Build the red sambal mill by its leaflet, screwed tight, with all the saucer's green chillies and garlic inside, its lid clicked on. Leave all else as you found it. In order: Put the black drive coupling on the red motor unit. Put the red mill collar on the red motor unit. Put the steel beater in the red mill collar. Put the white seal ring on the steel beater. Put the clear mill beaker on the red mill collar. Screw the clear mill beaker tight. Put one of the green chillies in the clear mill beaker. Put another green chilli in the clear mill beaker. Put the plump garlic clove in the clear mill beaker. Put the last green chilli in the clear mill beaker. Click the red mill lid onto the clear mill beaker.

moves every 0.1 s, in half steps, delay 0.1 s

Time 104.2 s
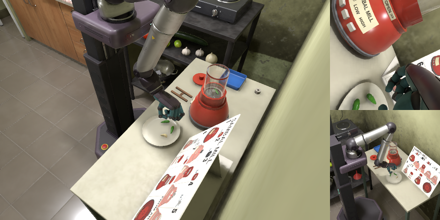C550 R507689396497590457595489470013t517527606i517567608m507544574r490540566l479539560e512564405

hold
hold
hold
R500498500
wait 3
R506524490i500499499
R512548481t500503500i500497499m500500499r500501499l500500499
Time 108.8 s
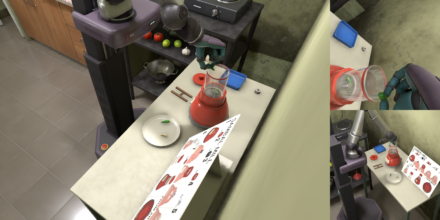C550 R544629408524591466582500557000t518535606i519556608m507544565r490542558l478541553e485506446

R545570524498480500500m500500502
R519566510
R503542503500494498500
hold
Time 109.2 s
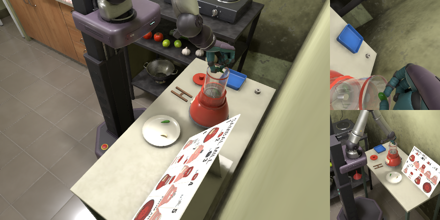C550 R552636412526591468576501565000t518535606i519556608m507544567r490542560l478540554e493511442

hold
hold
hold
R498498500t500502500i500498499
R498496500t500501500i500499500
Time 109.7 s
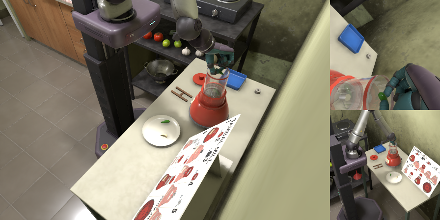C550 R553638412528591468575501566000t518535606i519556608m507544567r490542560l478540554e495512441

Rt500499500i500501500
Rt500497500i500503500
Rt500495500i499505500
Rt500493501i499508499m500500502r500500502l500500502
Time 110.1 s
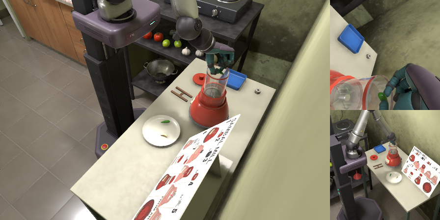C550 R553638412528591468575501566002t517534606i518557609m507544567r490542560l478540554e494512441

Rt500498500i499506499m500500505r500498503l501499504
Rm500500505r500498504
Rm499500504
Rr500500502l500500502
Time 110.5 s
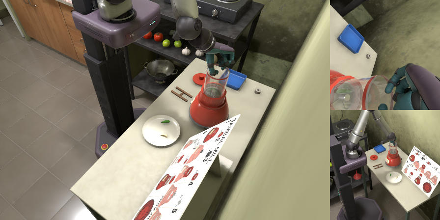C550 R553638412528591468575501566010t517529607i518564608m507544571r490541562l479539557e494512441

R496494499t500496500i500503500m500500502r500500502
R486476493502498500500m500500501
R469456485503494497500r500500501
R436458466503490497500
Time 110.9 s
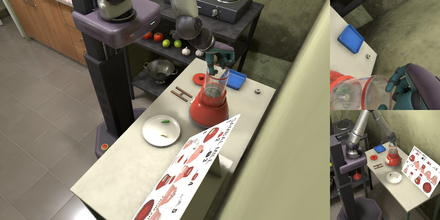C550 R552637412528591469575500566014t517526606i518567608m506544574r490540566l479539559e494512441

R406478451503486497500
R384506440500484502500
R377530438495482505500
R377550438492482510500
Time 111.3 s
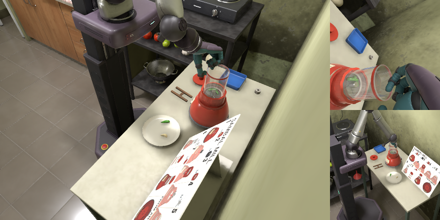C550 R541633406531591471571499571015t517526606i518568608m506544574r490540566l479539560e488510440

R382562441489482513500
R388576445488482517500
R394586448486482518500
R402596452488482517500
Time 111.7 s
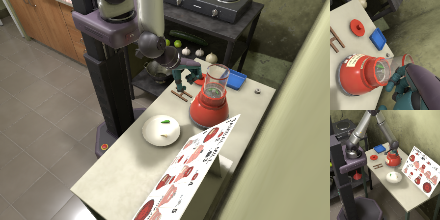C550 R521643395528591469562508578015t517526606i518568608m506544574r490540566l479539560e489514430

R411604456489480515500
R420614460494478510500
R427622464499478504500
R439630472503478497500
